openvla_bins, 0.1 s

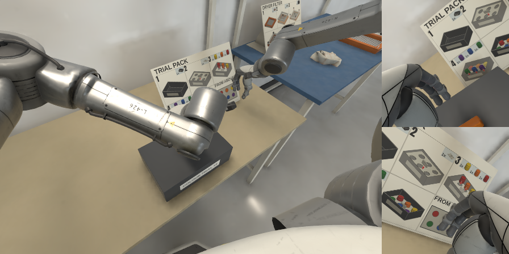R 208 -150 748, 0 64 77, -33 -73 60, 40, tips 14 23 134, 26 79 136, 7 78 135, -11 44 71. L -19 17 588, 0 63 77, 59 63 -51, 56, tips 13 -15 134, 26 -87 135, 6 -88 135, -11 -44 71. Base. Head -20 50. Camera 657, 0 -64 -77

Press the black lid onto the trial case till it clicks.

128 128 128 128 128 128 98 128 128 128 128 128 128 128 128 128 128 128 128 128 125 124 128 128 128 146 128 128 128 128 128 128 128 128 128 128 128 128 128 128 128 128 128
